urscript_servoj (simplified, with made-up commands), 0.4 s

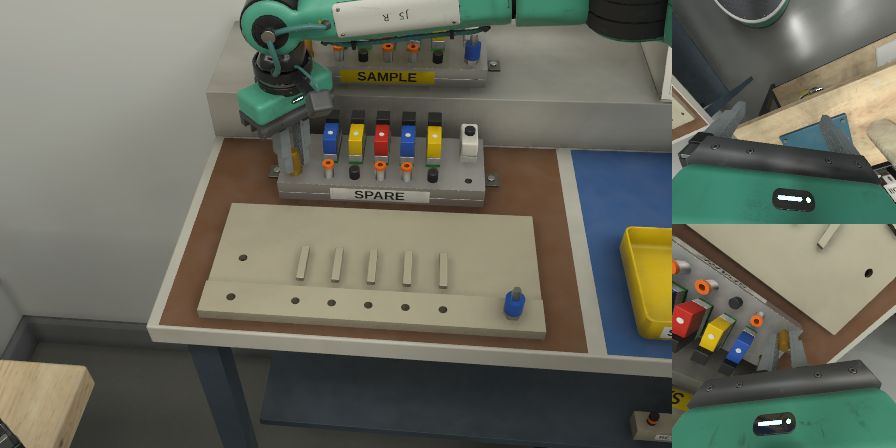R joints 85 26 -94 60 -91 81 -136, 754 -214 40, 0 0 -100, 16 99 0, 16. L joints 70 58 -51 117 -89 114 -124, 497 316 220, 0 0 -100, 0 100 0, 110. Torso joints 674. Base. Camera 226 255 636, 49 -50 -72, -75 -66 -5
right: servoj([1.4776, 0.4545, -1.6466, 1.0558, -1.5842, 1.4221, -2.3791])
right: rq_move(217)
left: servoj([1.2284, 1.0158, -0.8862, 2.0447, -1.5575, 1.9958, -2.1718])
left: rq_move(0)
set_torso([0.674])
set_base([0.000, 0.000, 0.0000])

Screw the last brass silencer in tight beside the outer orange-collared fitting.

right: servoj([1.4725, 0.4567, -1.6360, 1.0583, -1.5951, 1.4261, -1.4684])
right: rq_move(254)
set_base([0.000, 0.000, -0.0002])
